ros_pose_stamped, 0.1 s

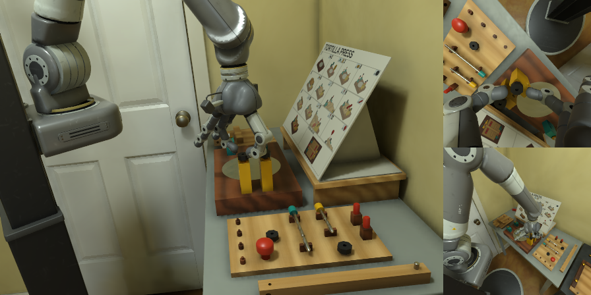R 345 -327 150, 0 0 -100, -13 99 0, 32, tips 0 -29 158, 30 125 157, 0 26 160, -30 125 157. Base. Camera -100 -926 461, 51 78 -36, 81 -58 -11
pose: {position: {x: 0.3450, y: -0.3268, z: 0.1498}, orientation: {x: -0.066, y: 0.998, z: -0.001, w: 0.000}}
gripper: {position: 0.0324}
thumb: {thumb_x: 0.0000, thumb_y: -0.0292, thumb_z: 0.1578}
index: {index_x: 0.0303, index_y: 0.1249, index_z: 0.1569}
middle: {middle_x: 0.0000, middle_y: 0.0265, middle_z: 0.1598}
ring: {ring_x: -0.0303, ring_y: 0.1250, ring_z: 0.1568}
base: {forward: 0.0000, left: 0.0000, turn_left: 0.000}

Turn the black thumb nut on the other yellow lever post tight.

pose: {position: {x: 0.3450, y: -0.3269, z: 0.1457}, orientation: {x: -0.196, y: 0.981, z: -0.001, w: 0.001}}
gripper: {position: 0.0323}
thumb: {thumb_x: 0.0000, thumb_y: -0.0282, thumb_z: 0.1579}
index: {index_x: 0.0303, index_y: 0.1248, index_z: 0.1570}
middle: {middle_x: 0.0000, middle_y: 0.0266, middle_z: 0.1597}
ring: {ring_x: -0.0303, ring_y: 0.1249, ring_z: 0.1569}
